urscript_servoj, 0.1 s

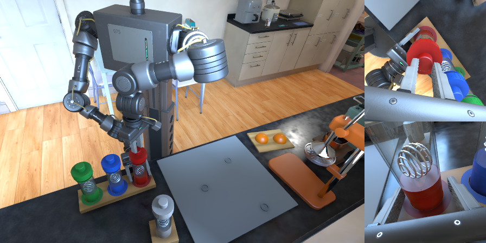R joints 41 0 -109 77 35 -34 -130, 476 191 41, 67 66 -34, 70 -71 0, 73. L joints 107 28 -113 114 -70 8 -103, 480 197 237, 0 0 -100, 99 -14 0, 23. Torso joints 932. Base. Camera 944 514 835, -73 -23 -65, -34 94 5
servoj([0.7139, -0.0082, -1.8978, 1.3459, 0.6190, -0.6006, -2.2710]) # right
rq_move(86) # right
servoj([1.8677, 0.4811, -1.9770, 1.9890, -1.2214, 0.1364, -1.8059]) # left
rq_move(201) # left
set_torso([0.932])
set_base([0.000, 0.000, 0.0000])

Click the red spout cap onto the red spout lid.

servoj([0.7020, 0.0529, -1.9385, 1.4736, 0.7128, -0.6415, -2.3520]) # right
servoj([1.9453, 0.4892, -1.9917, 2.0212, -1.2145, 0.1977, -1.7870]) # left
rq_move(125) # left
set_torso([0.933])
set_base([0.000, 0.000, 0.0004])
